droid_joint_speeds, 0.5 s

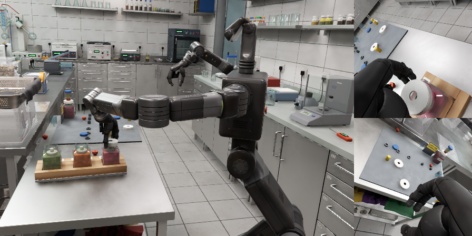R joints 88 80 -57 119 -91 83 -155, 398 -337 303, 0 0 -100, 97 25 0, 30, tips 15 25 125, 24 69 126, 6 69 125, -10 40 66, -21 39 60. L joints 91 53 -93 82 122 -67 -63, 499 247 133, 0 1 -100, -11 99 1, 72, tips 15 -3 124, 23 -90 126, 6 -91 125, -10 -40 66, -22 -39 60. Torso joints 330. Base. Camera -100 1357 585, 27 -93 -26, -96 -29 5

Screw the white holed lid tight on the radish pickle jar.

[0.00, 0.00, 0.00, 0.00, 0.00, 0.00, 0.00, 0.69, 0.000, 0.000, 0.000, 0.000, 0.000, 0.000, 0.000, 0.000, 0.000, 0.000, 0.000, 0.000, 0.000, 0.000, 0.000, 0.29, 0.22, -0.38, 0.68, -1.21, 0.60, 2.32, 0.25, 0.000, 0.000, 0.000, 0.000, 0.000, 0.000, 0.000, 0.000, 0.000, 0.000, 0.000, 0.000, 0.000, 0.000, 0.000, 0.001, 0.000, 0.000, 0.000]
